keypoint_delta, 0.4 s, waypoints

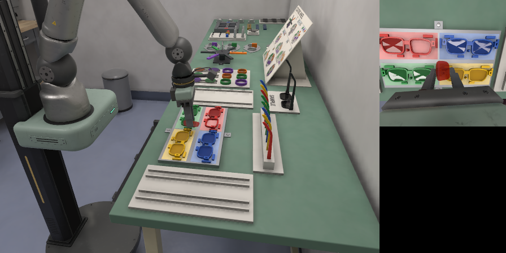R -11 467 817, 12 99 -5, -8 -5 -100, 34. Camera 522, -1 51 86, 100 3 0

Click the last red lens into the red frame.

R538501528513500467454499503
